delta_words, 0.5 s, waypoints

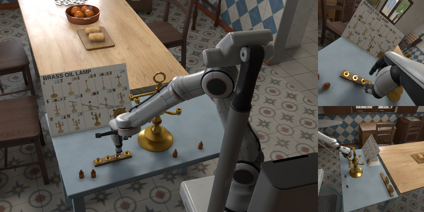R -126 1135 1150, -2 100 4, -25 -4 97, 20, tips 21 37 176, 22 96 178, 9 61 105, -14 57 94, -30 55 85. Camera 1975, 3 62 79, 100 -5 0

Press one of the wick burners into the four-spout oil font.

R left 2 down 52 away 11 ccw 1 close 1t500501500i500500500m500499500r500500500l500500500
